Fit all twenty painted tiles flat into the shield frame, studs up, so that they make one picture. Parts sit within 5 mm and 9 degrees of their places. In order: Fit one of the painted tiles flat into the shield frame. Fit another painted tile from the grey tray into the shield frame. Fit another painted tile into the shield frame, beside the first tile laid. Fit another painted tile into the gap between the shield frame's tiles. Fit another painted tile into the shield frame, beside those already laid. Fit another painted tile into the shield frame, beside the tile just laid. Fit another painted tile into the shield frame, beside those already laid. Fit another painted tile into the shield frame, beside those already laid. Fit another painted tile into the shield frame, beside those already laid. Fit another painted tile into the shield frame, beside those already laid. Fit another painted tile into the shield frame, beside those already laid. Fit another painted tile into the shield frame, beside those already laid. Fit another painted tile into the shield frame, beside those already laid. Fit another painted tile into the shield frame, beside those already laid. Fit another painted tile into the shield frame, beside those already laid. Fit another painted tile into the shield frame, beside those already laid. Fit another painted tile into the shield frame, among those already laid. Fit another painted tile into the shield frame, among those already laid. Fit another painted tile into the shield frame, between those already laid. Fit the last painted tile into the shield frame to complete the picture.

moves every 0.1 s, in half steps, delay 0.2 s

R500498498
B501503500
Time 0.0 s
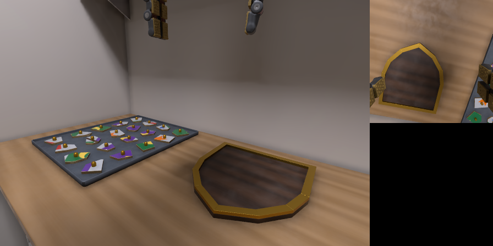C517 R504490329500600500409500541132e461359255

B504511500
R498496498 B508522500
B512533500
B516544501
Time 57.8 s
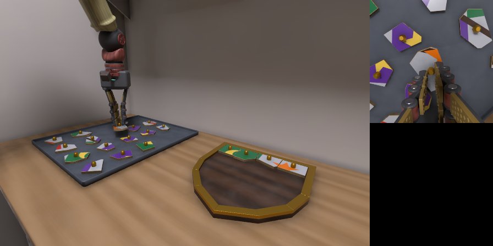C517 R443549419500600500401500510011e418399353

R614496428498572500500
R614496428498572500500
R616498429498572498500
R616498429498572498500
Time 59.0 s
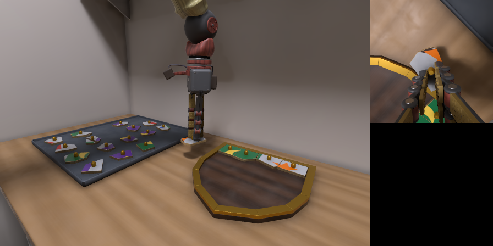C517 R514547377499600500505500600011e456405328

R611498430498572498500
R613496432500572498500
R609500434500570498500
R602506436498566498500
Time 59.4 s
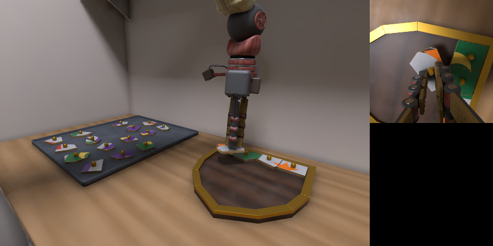C517 R537547363499600500553501585011e468412320

R584518447498554498500
R563524459498540498500
R535522476501524496500
R516512489501514496500
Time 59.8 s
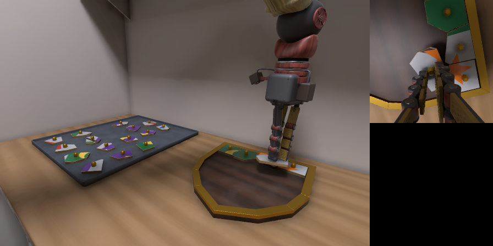C517 R557550351499600500583501555011e478424314

R502504498
R498498500
hold
hold
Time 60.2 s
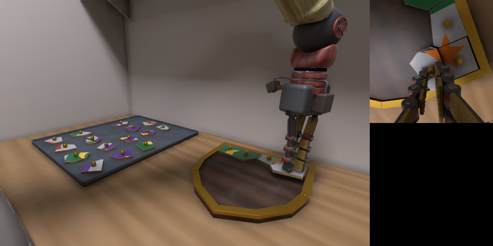C517 R561553349500600500588500547011e479426313

hold
hold
R494494501
R492494500
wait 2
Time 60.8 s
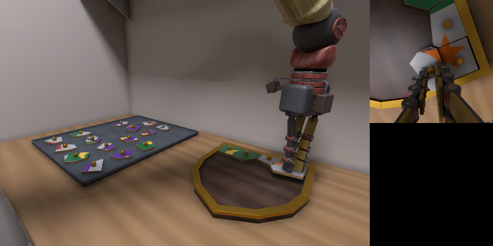C517 R561553349500600500588500547011e479426313

hold
R498498498
R499500496
R499504496
R498506498
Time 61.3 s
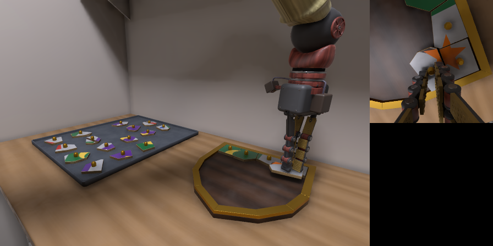C517 R561554349500600500588500548011e479426313

R498508500
R498506500
R498504500
R500502498
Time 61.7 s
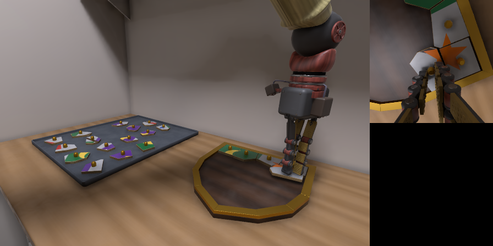C517 R561555349500600500588500547011e479428313

R500500498
hold
R498498500
hold
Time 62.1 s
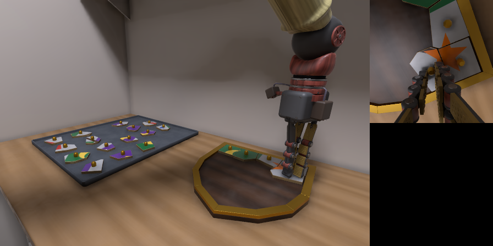C517 R561557349500600500588500548011e480429313

hold
hold
R496496499500500500513
hold
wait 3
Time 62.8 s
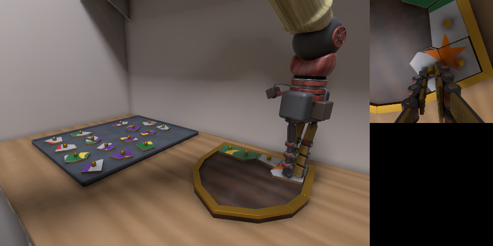C517 R561557349500600500588500548012e480429313

hold
R498496498
hold
R498492498
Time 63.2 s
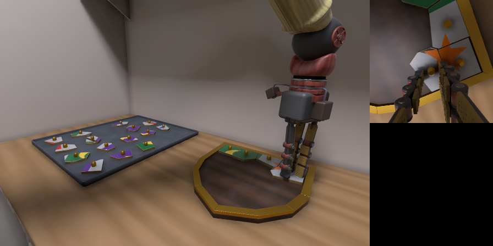C517 R561557349500600500588500548024e480429313

R496484499
R488470500500498500500
R473452501500496500500
R444446505500490500500
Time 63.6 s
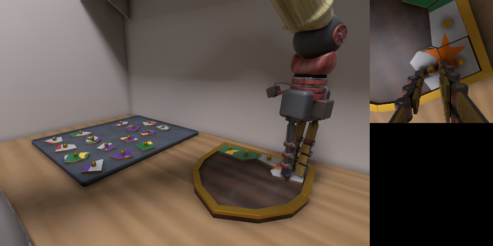C517 R561555349500600500588500548024e479427313

R409454509500482500500
R378472511500476500500
R366486510500474500500
R363494512500474502500
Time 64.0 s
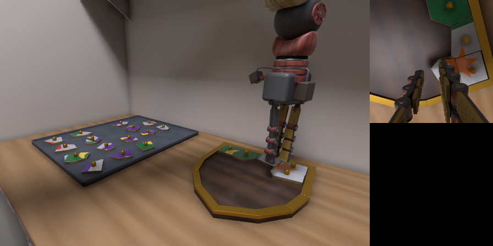C517 R545547350501600500582499557024e470411314

R364498510500474502500
R365498512500474502500
R361498512500474502500
R361496512500474502500
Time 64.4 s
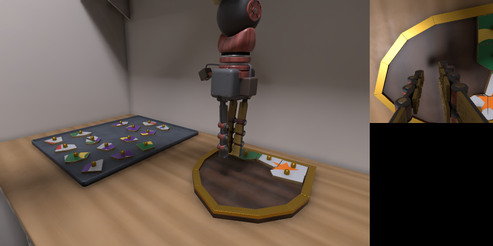C517 R518547353501600500570499571024e457398316

R362496510500472502500
R364496510499472504500
R365498512499474504500
R365498512500474502500
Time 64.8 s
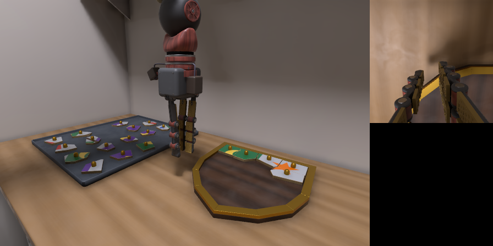C517 R494546355501600500557499582024e446391318

R363498512500474502500
R365500512500474502500
R369506511500474502500
R386514510500478502500
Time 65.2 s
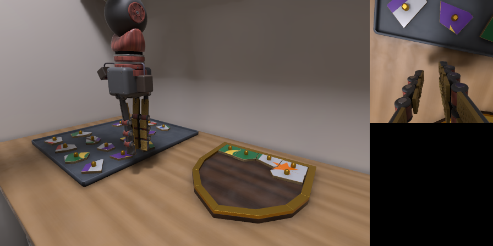C517 R463547358501600500539500592024e430384323

R409524509502482502500
R440528507502488502500
R467524502
R489512502502498502500
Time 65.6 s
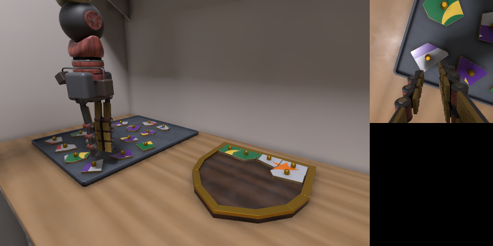C517 R443551360501600500527500596024e421384328

R498502500
hold
hold
hold
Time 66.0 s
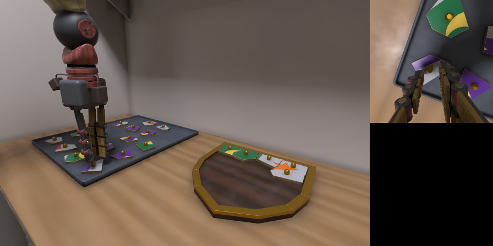C517 R442553360500600500526500597024e421385329

hold
hold
R500498498
R502498498
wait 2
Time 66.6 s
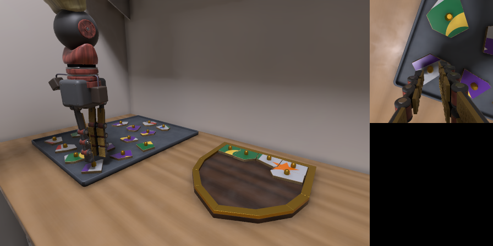C517 R442553360500600500526500597024e421386329

hold
R501502496
R501508496
R501516496
R499518496
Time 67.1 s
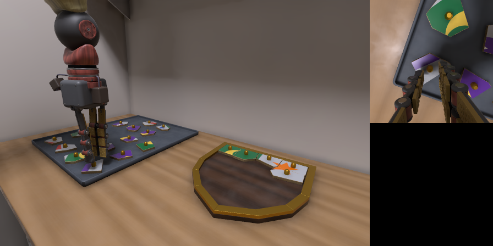C517 R443554360500600500526500597024e422386329

R499514496
R500508498500500500476
hold
hold
